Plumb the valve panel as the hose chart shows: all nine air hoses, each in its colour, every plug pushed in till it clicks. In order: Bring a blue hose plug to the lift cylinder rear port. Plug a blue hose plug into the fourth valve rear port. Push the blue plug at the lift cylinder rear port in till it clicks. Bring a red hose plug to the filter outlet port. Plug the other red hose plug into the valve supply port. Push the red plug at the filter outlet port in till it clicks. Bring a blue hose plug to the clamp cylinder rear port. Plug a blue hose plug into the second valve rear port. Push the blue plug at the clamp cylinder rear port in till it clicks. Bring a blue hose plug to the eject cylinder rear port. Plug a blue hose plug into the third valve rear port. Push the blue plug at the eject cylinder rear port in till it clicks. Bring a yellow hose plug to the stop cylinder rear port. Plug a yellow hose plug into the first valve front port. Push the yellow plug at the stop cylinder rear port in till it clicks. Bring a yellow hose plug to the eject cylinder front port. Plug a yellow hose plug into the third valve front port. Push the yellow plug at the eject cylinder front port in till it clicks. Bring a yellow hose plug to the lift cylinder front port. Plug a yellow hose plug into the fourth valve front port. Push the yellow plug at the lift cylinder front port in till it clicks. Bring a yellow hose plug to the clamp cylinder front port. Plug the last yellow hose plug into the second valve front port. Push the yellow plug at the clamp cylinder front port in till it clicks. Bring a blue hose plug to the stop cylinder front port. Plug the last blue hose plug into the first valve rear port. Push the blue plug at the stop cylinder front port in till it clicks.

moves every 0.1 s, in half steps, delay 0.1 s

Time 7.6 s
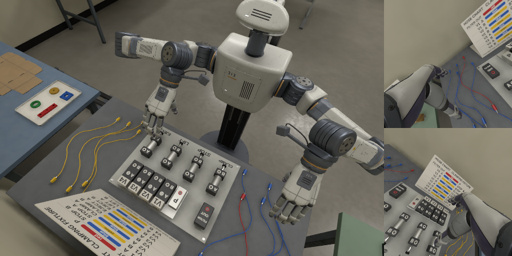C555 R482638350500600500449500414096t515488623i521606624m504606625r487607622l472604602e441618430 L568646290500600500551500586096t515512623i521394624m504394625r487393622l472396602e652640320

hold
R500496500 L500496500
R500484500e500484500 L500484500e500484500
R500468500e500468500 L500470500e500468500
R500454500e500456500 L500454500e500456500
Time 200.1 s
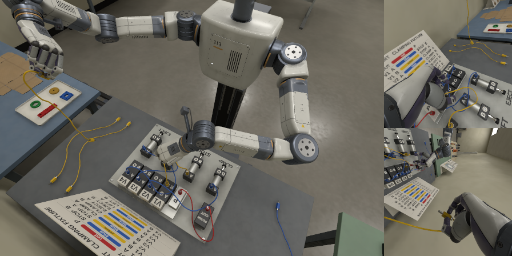C555 R402595357473564428593496463003t518534606i518557608m507545563r490543556l478542551e415615454 L481674341486594531591500541021t515478624i515428625m507457574r491460566l479461559e591644328

R570458516498478501500e501484496 L492492508500492500500
R582468519497476503500e500490502 L492492508500494500500
R586472518495476503500e500496502 L494494509500494500500
R588472518496476501500 L494494507
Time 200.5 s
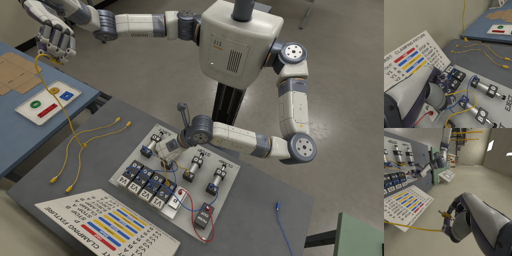C555 R415585360483562424597497476003t518534606i518557608m507545563r490543556l478542551e416611452 L479672343484594531589500546021t515478624i515428625m507457574r491460566l479461559e589643328

R586472518498476501500t501513493i503487491 L497496503500496500500
R589472516498476501500t501512494r500500499 L498496501
R589472516496476501500t500510495i502489493 L498498501500498500500
R586472518496476501500
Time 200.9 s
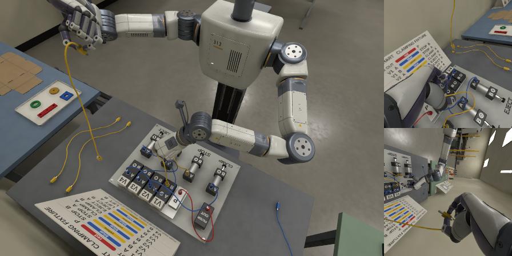C555 R434579363495560420600499493003t518534606i518557608m507545563r490543556l478542551e416611450 L478671344483594530587500548021t515478624i515428625m507457574r491460566l479461559e588643328

R584472517498476501500
R577476515498478501500e505486479
R565480512498482500500e505486481
R547486510498486500500e504490491
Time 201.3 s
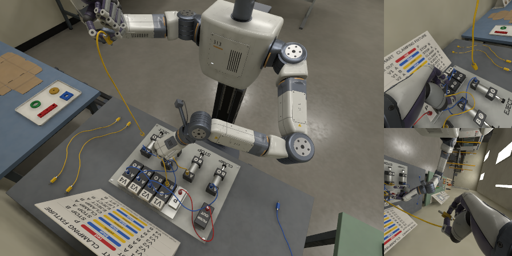C555 R452573367507558419600500509003t518534606i518557608m507545563r490543556l478542551e417609446 L478671344483594530587500549021t515478624i515428625m507457574r491460566l479461559e588643328

R532490506498490500500i503488492e504494491 Le500500498
R514494503e502500490
Re500498498
hold
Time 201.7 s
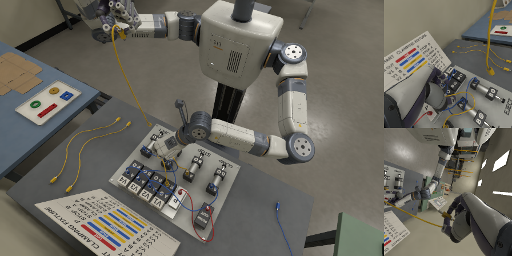C555 R459571368513557419599500516003t518534606i518557608m507545563r490543556l478542551e418607444 L478671344483594530587500549021t515478624i515428625m507457574r491460566l479461559e588643328

hold
hold
hold
hold
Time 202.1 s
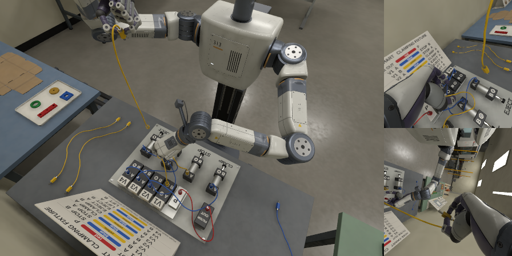C555 R459571368513557419599500516003t518534606i518557608m507545563r490543556l478542551e418607444 L478671344483594530587500549021t515478624i515428625m507457574r491460566l479461559e588643328

hold
Rt499510496
L495500503502500500500
L488502505506502501500
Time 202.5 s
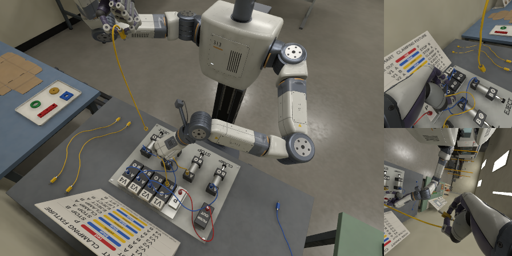C555 R459571368513557419599500516003t518534606i519557608m507545563r490543556l478542551e418607444 L478671344483594530587500549021t515478624i515428625m507457574r491460566l479461559e588643328

L477506511514504503500
L464508513522504503500
L456510518526506504500
L452510519528506505500
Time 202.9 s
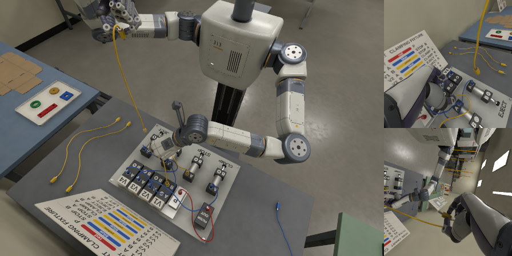C555 R459571368513557419599500516003t518534607i519557608m507545563r490543556l478542551e418607444 L473672346483591539588497547021t515478624i515428625m507457574r491460566l479461559e584645329

L454512519528506505500
L454510519528506505500e461514517
L459510516523506506500
L467508514517504504500
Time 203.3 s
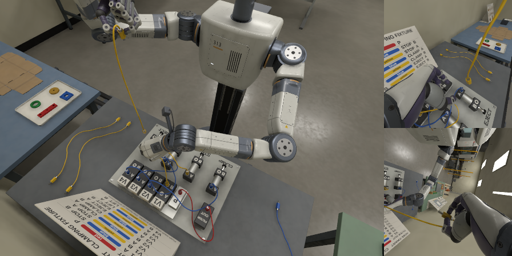C555 R459571368513557419599500516003t518534607i519557608m507545563r490543556l478542551e418607444 L464673350482581556591491541021t515478624i515428625m507457574r491460566l479461559e576649332

L481506510510502502500
L493502502504500501500
hold
hold
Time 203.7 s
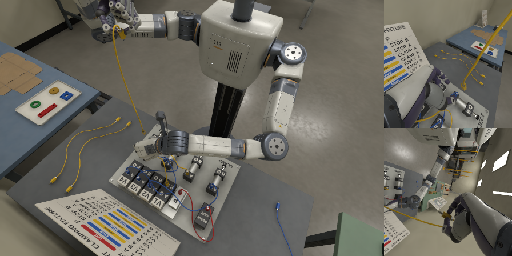C555 R459571368513557419599500516003t518534607i519557608m507545563r490543556l478542551e418607444 L459674353482575563592489539021t515478624i515428625m507457574r491460566l479461559e572651334

hold
Rt499509495i503488491
L500500502
L497498503
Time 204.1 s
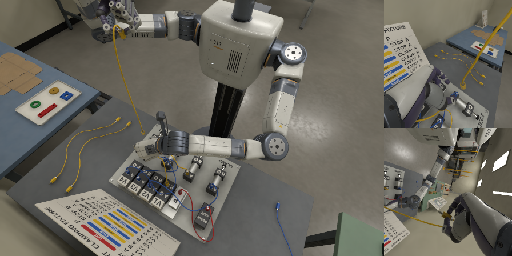C555 R459571368513557419599500516003t517534607i518557608m507545563r490543556l478542551e418607444 L459674353482575563592489539021t515478624i515428625m507457574r491460566l479461559e572651334

L494494509
L490490514498500501500
R500500500 L487488519495500503500
L486488523495500505500
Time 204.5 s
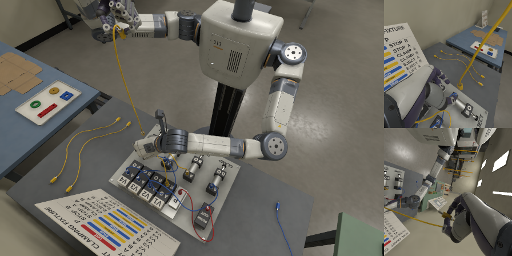C555 R459571368513557419599500516003t517534606i518557608m507545563r490543556l478542551e418607444 L458673354482575563592490539021t515478624i515428625m507457574r491460566l479461559e571650335

L486488523497502505500
L489490518497502503500
L491492512498500501500
Rt498509496i503487491 L494496507
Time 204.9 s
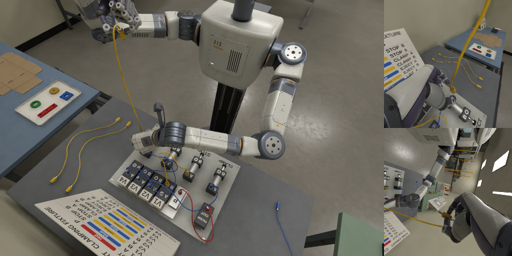C555 R459571368513557419599500516003t517534606i518557608m507545563r490543556l478542551e418607444 L455671358480576561592494538021t515478624i515428625m507457574r491460566l479461559e569650335

hold
hold
hold
hold
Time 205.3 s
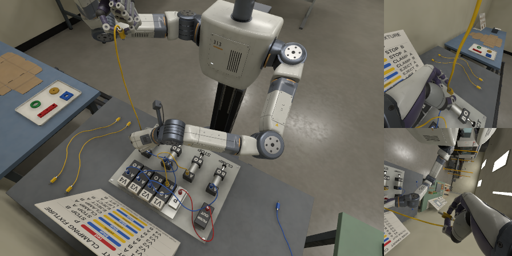C555 R459571368513557419599500516003t516533607i518557608m507545563r490543556l478542551e418607444 L454671359479577560592494539021t515478624i515428625m507457574r491460566l479461559e568650335

L502500500500500502500t500496500i500504500
Rt499508497i503489492 L502500499499500504500
Rt499507497 L503500497497498505500i500504500
Ri501490493 L503500497497498505500t500497500i500504500
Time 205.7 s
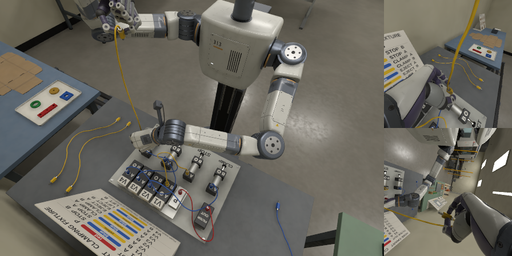C555 R459571368513557419599500516003t516533607i519557608m507545563r490543556l478542551e418607444 L455671359478577560592495539016t515475624i515431625m507457574r491460566l479461559e569650335

Rt501507497i499492494 L502500499499500506500i500504500
L502500499499500504500t500497500i500504500
Rt502506497i502491494 Lt500497500i500504500
Rt501506497 Lt499497500i500504500
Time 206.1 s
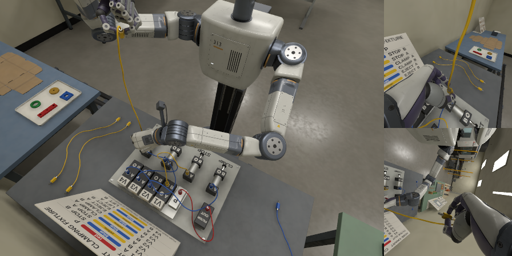C555 R459571368513557419599500516003t515533607i519557607m507545563r490543556l478542551e418607444 L455671359475577559592499539011t515472624i515435625m507457574r491460566l479461559e571651335

Lt499497500i500504500
Lt500497500i501504500
Lt500497500i500505500
R500502500 Lt500496500i500505500
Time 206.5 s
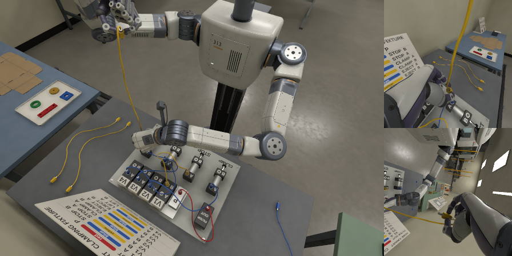C555 R459571368513557419599500516003t515533607i520557607m507545563r490543556l478542551e418607444 L455671359475577559592500540005t515469624i516440625m507457574r491460566l479461559e571651335

R496510501502502500500 L499502498498500500500t501497499i501504498
R491520502502506500500 L500504494496502499500t501489497i502511496m500500498r500499498l500499498
R482536506502510499500 L499508487492506498500t502483494i503516493m500500497r500500497l501500497
R475552508502514499500 L498512483488508497500t501485495i502514495m500500497l501499497
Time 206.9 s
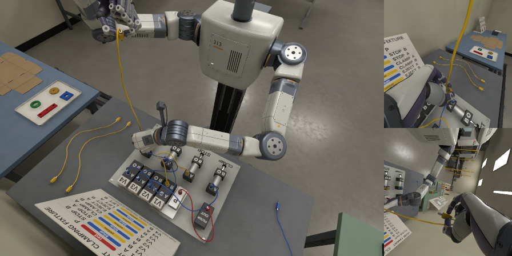C555 R458573368512558419599500514003t515533607i520557607m507545563r490543556l478542551e417608446 L455671358476578558592500539000t515465623i517446624m507457574r491460565l479461558e571651335

R466570510504518499500 L495516478484512496500t501486494i502513494m500500497r500500497l501499498
R462582513506522500500 L496520474483514496500t499503502i499496503m500500503r499500503l500500503
R459588514507524498500 L496524468481516495500t500502502i499497502
R462586513505524497500 L496526466479516495500t500500502i500499502
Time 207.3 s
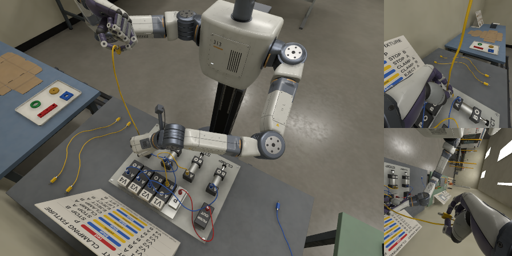C555 R452586370502560420600499502003t515533607i520557607m507545563r490543556l478542551e415616456 L455674353482584551595501532000t515460622i517449624m507457571r490460563l479460556e568649335

R462586511504524499500t502507496e502528583 L498526467479514495500t500497501i500503500
R460588512506524500500t502506497i500492495e505518584 L498528468481514495500t501496500i501505499
R460588512506522500500e509510579 L497530470483512494500t501494500i501506498
R460588512506522500500 L498532475487508495500t500493499
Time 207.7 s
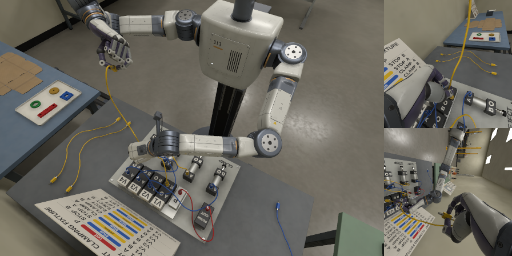C555 R443604373489563423599498485003t516533607i520557607m507545563r490543556l478542551e415623473 L455680346490591540598501521000t515461625i516448626m507457574r490460566l479461559e565647335

R460590512507524498500 L498534477490506498500t500494499i500502499
R460590512507524498500 L499536481494504499500t501486495i502514495m500500499r500499498l500500499
R462588513504524499500 L500538484t503476488i505526488m500500497r500500497l500500497
R460588512504524499500 L500540484t504469484i507533483
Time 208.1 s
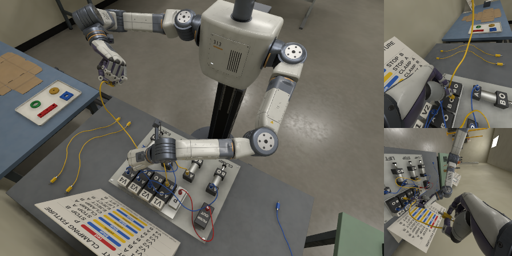C555 R435620375480566428596498471003t517533607i519557607m507545563r490543556l478542551e418623488 L454686341494594535599500517000t515459625i516447626m507457574r490460566l479461559e563647337

R460586511506524500500t500507496i502491494 L500538485m500500497r500500497l501499497
R460586511506524500500t500506497i502492495 L499532487i506530483m500500497r500500497
R460588511507524498500t500507496i502491494 L499528489t505469485m500500497r500500497l501499498
R460586511505522497500 L500524492m500500497r500500497l500500498
